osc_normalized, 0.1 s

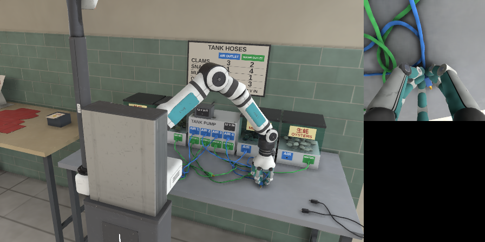R 433 -424 14, 0 0 -100, -96 -26 0, 12, tips 0 -12 144, 12 -2 144, 12 10 146, -12 6 144, -6 -4 141. Base. Camera -838 -469 751, 88 32 -34, 35 -94 2

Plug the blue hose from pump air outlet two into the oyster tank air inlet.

[0.000, -0.001, 0.013, 0.000, 0.000, 0.000, 1.00, 0.000, 0.000, 0.000, 0.000, 0.000, 0.000, 0.000, 0.000, 0.000, 0.000, 0.000, 0.000, 0.000, 0.000, 0.000, 0.000, 0.000, 0.000]
